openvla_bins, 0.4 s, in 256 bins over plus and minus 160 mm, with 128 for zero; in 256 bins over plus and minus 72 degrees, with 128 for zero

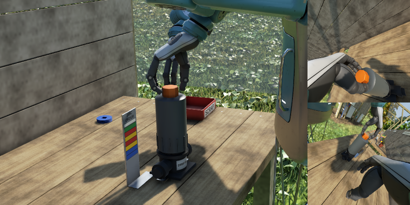R 73 -63 1321, 5 95 29, -42 29 -86, 69, tips 15 5 125, 21 88 126, 4 89 125. L 41 -40 1070, 4 95 30, 98 -10 17, 46, tips 15 -16 124, 21 -77 126, 4 -78 125. Base. Camera 509, -5 -95 -30

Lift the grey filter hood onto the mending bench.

128 128 128 128 128 128 185 128 128 128 128 128 128 128 128 128 128 128 128 131 206 152 125 128 128 128 128 128 128 128 128 128 128 128 128
